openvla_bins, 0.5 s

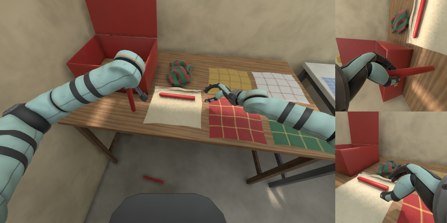R 179 -74 622, -73 28 63, 8 -87 48, 42, tips 12 12 104, 18 66 105, 3 67 105. L -154 -105 531, -55 35 76, -33 74 -58, 17, tips 14 -23 104, 19 -53 105, 4 -52 105. Base. Head 0 46. Camera 1362, 0 -60 -80

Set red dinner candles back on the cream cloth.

92 110 183 134 115 149 134 128 128 128 128 128 128 128 128 128 128 128 128 128 128 128 7 128 128 128 128 128 128 128 128 128 128 128 128 128 128
